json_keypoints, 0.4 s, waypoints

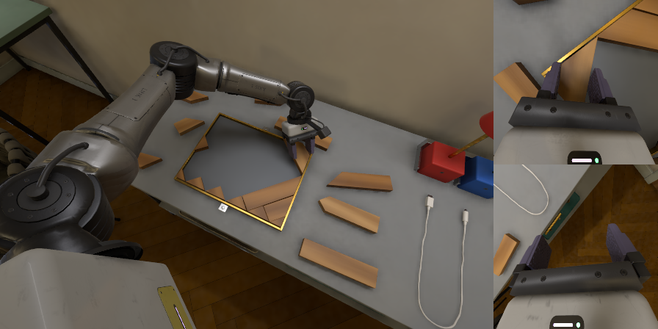R 415 -385 166, 48 -7 -88, -16 -99 0, 94. L 535 245 50, -14 -53 -84, -97 26 0, 48. Base. Head 56 63. Camera 195 52 651, 25 37 -89, 83 -56 0
{"right": {"points": [357.9, -375.7, 270.8, 424.3, -328.4, 165.9, 405.7, -440.9, 165.4]}, "left": {"points": [551.4, 308.0, 150.9, 502.1, 253.6, 50.1, 567.6, 236.2, 50.2]}, "base": [0.0, 0.0, 0.000], "head": [0.974, 1.106]}

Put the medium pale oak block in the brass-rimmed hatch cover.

{"right": {"points": [358.1, -375.8, 270.9, 424.5, -328.5, 166.0, 405.9, -441.0, 165.5]}, "left": {"points": [551.9, 306.7, 146.2, 507.6, 251.2, 45.2, 563.6, 236.4, 45.4]}, "base": [0.1, 0.1, 0.000]}
